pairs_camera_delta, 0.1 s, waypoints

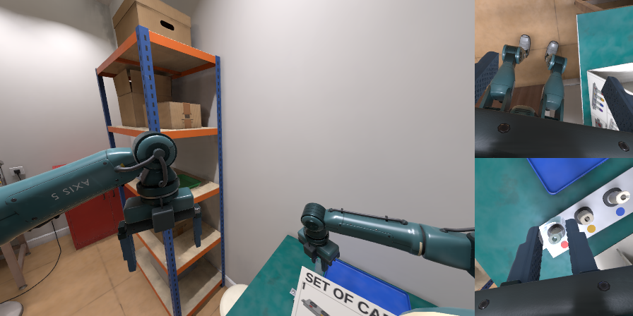R 276 354 533, 27 89 37, 49 21 -85, 26. L -142 188 322, 0 97 24, 88 -11 46, 110. Base. Camera 632, 0 -97 -24

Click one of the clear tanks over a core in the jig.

R: position x=-27 y=+19 z=+3 rotation rx=+0.0 ry=-0.6 rz=-0.1 grip=-26 | L: position x=+0 y=+0 z=+0 | base forward=+0 left=+0 turn_left=+0.0
